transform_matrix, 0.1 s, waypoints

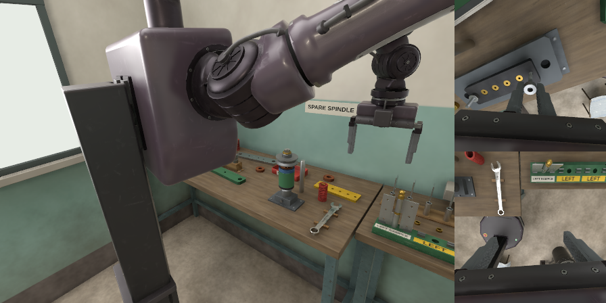R 437 -272 318, 0 0 -100, 26 -97 0, 110. L 338 697 104, -14 6 -99, -35 -94 0, 20. Base. Camera -155 -492 561, 52 77 -37, 81 -58 -8
right matrix: 0.967 0.256 -0.004 0.437 0.256 -0.967 0.000 -0.272 -0.004 -0.001 -1.000 0.318; gripper: 0.110
left matrix: 0.928 -0.345 -0.141 0.338 -0.340 -0.939 0.057 0.697 -0.152 -0.005 -0.988 0.104; gripper: 0.020
base: 0.000 0.000 0.000

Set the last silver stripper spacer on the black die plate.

right matrix: 0.967 0.255 -0.008 0.436 0.255 -0.967 -0.001 -0.272 -0.008 -0.001 -1.000 0.318
left matrix: 0.925 -0.349 -0.146 0.338 -0.344 -0.937 0.059 0.697 -0.158 -0.005 -0.987 0.099; gripper: 0.000
base: 0.000 -0.001 -0.001
